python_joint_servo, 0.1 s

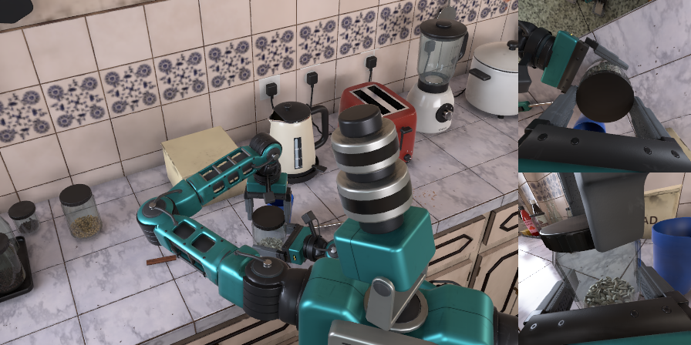R joints 47 -17 -75 58 -89 14 -51, 407 355 59, 16 97 -18, 99 -16 -1, 90. L joints 80 71 -70 108 -90 101 -132, 410 347 142, 0 -1 -100, -20 98 -1, 84. Torso joints 230. Camera -541 2 1060, 74 28 -61, 33 -94 -4
right.servo_j([0.822, -0.295, -1.313, 1.016, -1.550, 0.246, -0.886])
right.gripper.move(0.090)
left.servo_j([1.389, 1.233, -1.215, 1.891, -1.565, 1.760, -2.296])
left.gripper.move(0.084)
torso.move(0.230)

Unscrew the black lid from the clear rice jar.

right.servo_j([0.828, -0.296, -1.330, 1.013, -1.582, 0.217, -0.839])
right.gripper.move(0.080)
left.servo_j([1.381, 1.230, -1.206, 1.893, -1.574, 1.765, -1.851])
left.gripper.move(0.076)
